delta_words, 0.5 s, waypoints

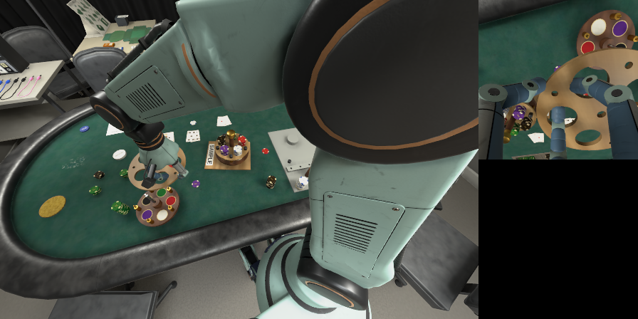R -203 431 246, -1 100 2, -89 -1 46, 31, tips 0 -25 145, 20 12 145, -21 12 145. Base. Camera 1477, 0 83 56, 100 0 0

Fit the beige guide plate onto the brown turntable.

R left 81 down 14 near 40 ccw 7 tipleft 1 close 15t500529484i467478475m533477473 B500500500
